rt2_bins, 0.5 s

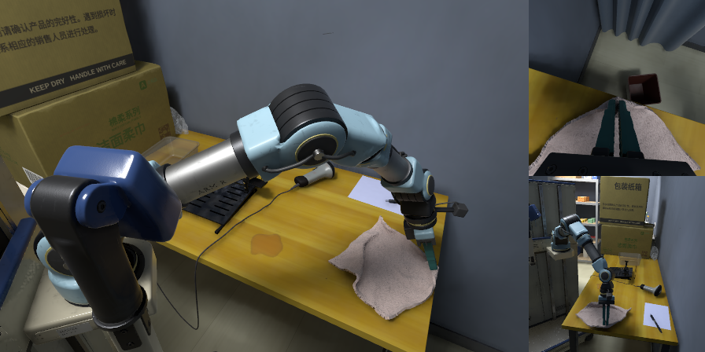R 107 -857 41, -21 -32 -92, -85 53 1, 5. Camera -304 -325 695, 79 -21 -57, -27 -96 -3

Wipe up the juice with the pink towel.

0 127 124 121 131 127 130 126
